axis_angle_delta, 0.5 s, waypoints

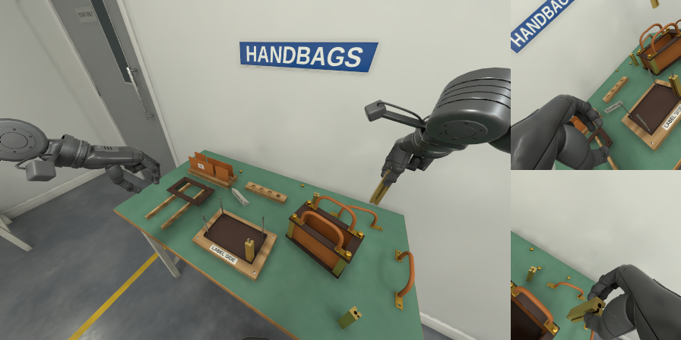R 425 -308 1141, 0 0 -100, 85 -53 0, 15, tips 16 30 124, 23 61 125, 7 60 125, -10 42 56, -22 42 51. L 421 311 1102, 12 -12 -99, -70 69 -17, 30, tips 15 -24 124, 24 -70 125, 6 -69 125, -10 -40 66, -21 -39 59. Base. Camera 95 0 1409, 79 4 -61, 4 -100 0

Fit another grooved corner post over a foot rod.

right position: 0.0 0.0 0.1; gripper: 0.1; thumb: 0.1 1.2 -0.4; index: -0.1 -0.5 -0.2; middle: -0.1 -0.6 -0.2; ring: 0.0 0.0 0.0; little: 0.1 0.0 0.0
left position: -0.1 0.0 0.0; gripper: 3.0; thumb: 0.0 0.0 0.0; index: 0.0 0.0 0.0; middle: 0.0 0.0 0.0; ring: 0.0 0.0 0.0; little: -0.1 0.0 -0.1
base: -2.5 12.1 -8.1
